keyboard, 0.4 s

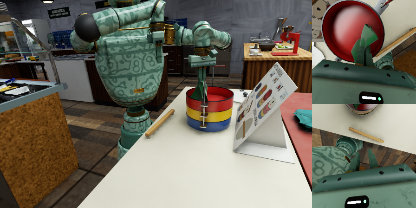R 5 125 833, 0 100 -1, 7 -1 -100, 24. L 193 232 805, 0 100 0, -100 0 -8, 2. Base. Camera 446, -3 38 93, 100 7 0

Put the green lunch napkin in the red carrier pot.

L> d6 f6 x2
